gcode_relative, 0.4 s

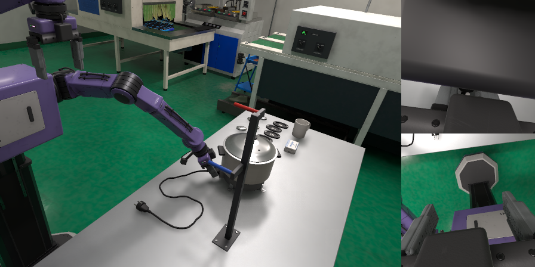R 355 53 559, 0 0 -100, 0 -100 0, 94. L 617 527 36, 44 30 -85, 56 -83 0, 27. Camera 985 -357 809, -39 76 -52, 86 51 9

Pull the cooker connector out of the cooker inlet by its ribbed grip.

T1 G91 G1 X0.7 Y0.5 Z-0.2
T2 G91 G1 X-12.3 Y-9.1 Z0.7 A0.0 B0.0 C0.0 S0.0
